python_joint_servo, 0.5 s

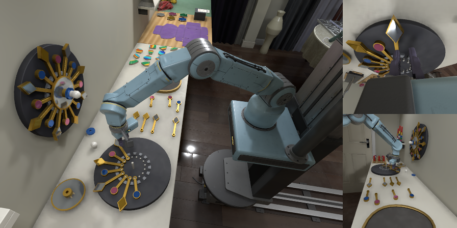R joints -22 59 -3 68 -6 62 32, 659 253 859, -3 11 -99, -58 -81 -7, 18. Torso joints 525. Base. Camera 435 662 1514, 5 -68 -73, -99 -14 6
arm.servo_j([-0.392, 1.026, -0.052, 1.190, -0.096, 1.088, 0.565])
arm.gripper.move(0.018)
torso.move(0.525)
base.move(0.000, 0.000, 0.000)

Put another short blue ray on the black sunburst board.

arm.servo_j([-0.120, 0.974, 0.130, 1.300, -0.318, 1.034, -0.229])
